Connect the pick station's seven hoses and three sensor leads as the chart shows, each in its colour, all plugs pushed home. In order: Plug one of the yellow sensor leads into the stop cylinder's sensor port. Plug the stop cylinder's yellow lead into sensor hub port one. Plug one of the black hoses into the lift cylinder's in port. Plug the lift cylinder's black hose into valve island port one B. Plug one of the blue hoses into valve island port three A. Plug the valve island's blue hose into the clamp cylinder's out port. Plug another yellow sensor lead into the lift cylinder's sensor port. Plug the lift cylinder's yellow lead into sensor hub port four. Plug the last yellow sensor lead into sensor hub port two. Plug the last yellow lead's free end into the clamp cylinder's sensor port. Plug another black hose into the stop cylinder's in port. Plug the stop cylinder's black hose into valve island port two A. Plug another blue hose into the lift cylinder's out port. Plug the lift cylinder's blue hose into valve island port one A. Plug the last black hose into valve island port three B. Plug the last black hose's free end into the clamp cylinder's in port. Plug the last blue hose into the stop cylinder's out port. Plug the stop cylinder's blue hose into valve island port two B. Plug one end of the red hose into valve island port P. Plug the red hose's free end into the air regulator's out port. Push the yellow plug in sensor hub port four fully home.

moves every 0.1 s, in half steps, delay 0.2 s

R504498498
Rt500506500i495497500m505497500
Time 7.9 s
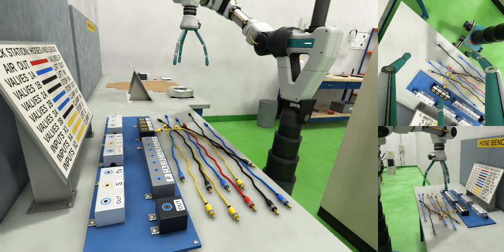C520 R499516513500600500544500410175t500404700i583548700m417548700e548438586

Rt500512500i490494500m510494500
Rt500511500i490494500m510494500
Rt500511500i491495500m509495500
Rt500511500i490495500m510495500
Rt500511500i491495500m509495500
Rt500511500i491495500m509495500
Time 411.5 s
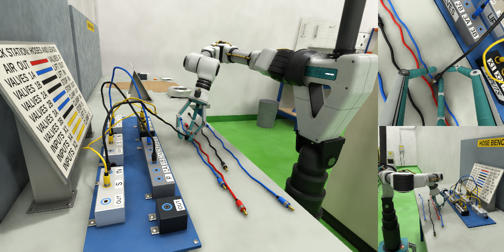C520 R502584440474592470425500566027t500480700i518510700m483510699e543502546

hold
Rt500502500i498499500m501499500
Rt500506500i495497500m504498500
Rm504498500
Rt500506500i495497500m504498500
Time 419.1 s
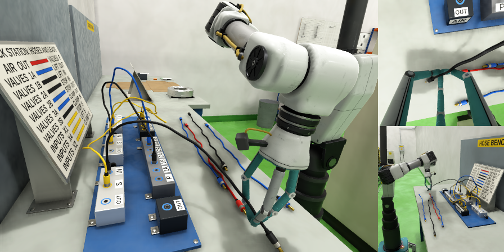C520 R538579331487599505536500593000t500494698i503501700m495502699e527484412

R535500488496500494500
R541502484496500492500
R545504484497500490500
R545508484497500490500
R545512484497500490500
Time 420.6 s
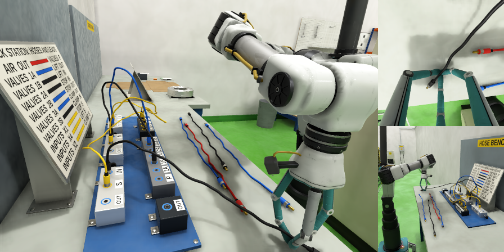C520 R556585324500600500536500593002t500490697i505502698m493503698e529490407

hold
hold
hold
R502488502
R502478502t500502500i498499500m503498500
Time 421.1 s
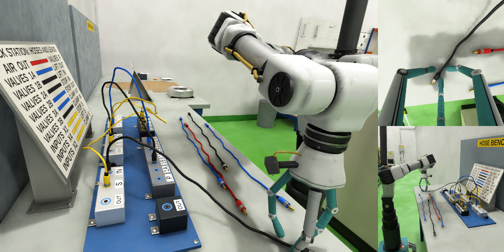C520 R556585324500600500536500593032t500477699i519511699m481511700e529490407

R502458500i497499499m503498499
R502448500t500507498i490495497m510494497
R502456500t500499500i499500500m501500500
Rt500505499i495496499m506496499
Rt500499502i503501502m496502502
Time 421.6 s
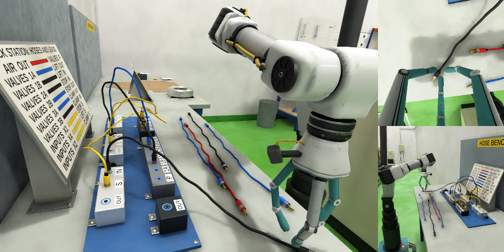C520 R556579324500600500536500593018t500482698i513508698m488507698e529487407

Rt500503499i496498499m503498499
Rt500498501i503502501m496503501
hold
hold
hold
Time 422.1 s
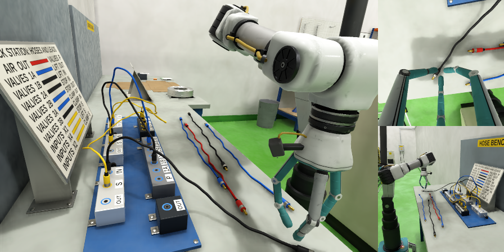C520 R556577324500600500536500593020t500482699i514508699m486508699e529486408

R502498502
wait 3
R514506497498504500500
R526512491498508500500
R535516488500510500500
R533514488500510500500
hold
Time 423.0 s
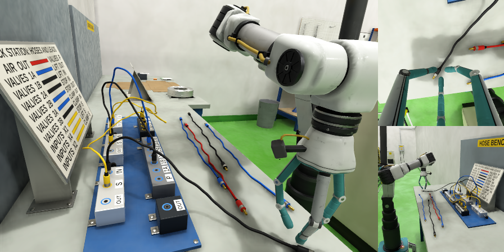C520 R558578324500600500539500592024t500481700i516509699m484509699e530486407

hold
hold
hold
R506508498500502500500t500499500i502501500m498501500
R508516496
R508526496500504500500
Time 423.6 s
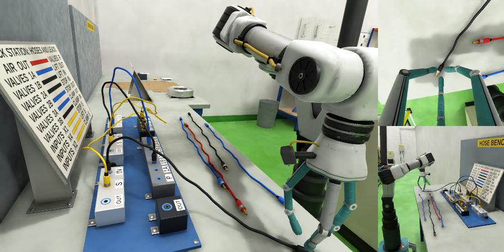C520 R561579322500600500542500591024t500481700i516509699m484509699e532487405

R506530496
R504530498
R502526500
R502520500
R502514500
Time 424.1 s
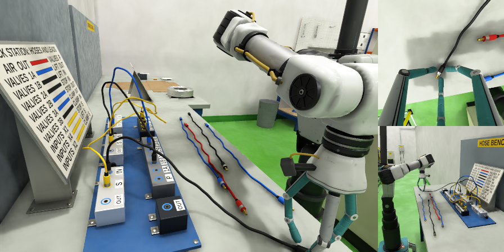C520 R562585322500600500544500590027t500480700i517510699m483510700e532490403

R502508500
hold
Rt500499500
hold
Rm500499500
Rt500499500
Rt500504500i497498500m504498500
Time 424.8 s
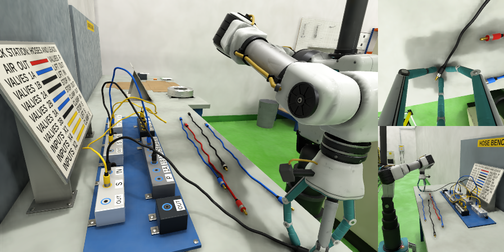C520 R562587322500600500544500590027t500480699i517510699m483510699e532491403

hold
Rt500504500i497498500m504498500
Rt500504500i497498500m503498500
Rt500504500i497498500m503498500
Rt500499500i501500500m499500500
Rt500506498i494496498m507495498
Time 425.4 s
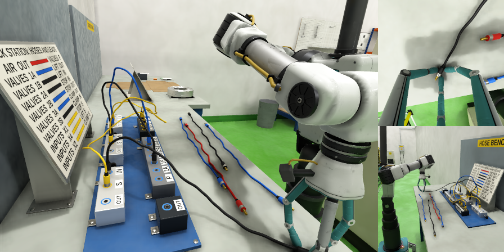C520 R562587321500600500544500590020t500484699i515508699m486508699e532491403

Rt500512495i486492494m514491494
Rt500517494i480489492m520488492
Ri487490494m517487492
R500500504496500494500i494490497m513486493
R496498506491500479500i496490497m512485493
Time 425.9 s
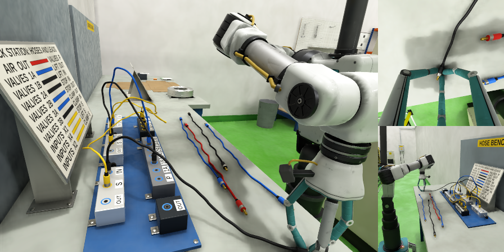C520 R562587321500600500544500590010t500486698i506507696m492509698e532491403

R492498508484500465500m511484493
R490498507480500455500
R488498507479500453500i496489497m511483493
R488500507477500451500
R490500507477500453500
